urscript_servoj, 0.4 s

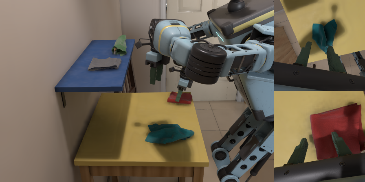R joints 91 35 -104 136 -137 92 -62, 322 -126 38, 26 -5 -96, -23 -97 -1, 57. L joints 126 47 -87 119 96 -94 42, 443 192 281, 11 1 -99, -50 -87 -6, 37. Torso joints 427. Base. Camera 435 1187 715, 8 -90 -44, -100 -6 -5
servoj([1.5858, 0.6028, -1.8171, 2.3667, -2.3968, 1.6138, -1.0793]) # right
rq_move(124) # right
servoj([2.1952, 0.8144, -1.5246, 2.0740, 1.6730, -1.6441, 0.7413]) # left
rq_move(169) # left
set_torso([0.427])
set_base([0.000, 0.000, 0.0000])

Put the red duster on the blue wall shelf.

servoj([1.5605, 0.5914, -1.8376, 2.3298, -2.4350, 1.5886, -1.0835]) # right
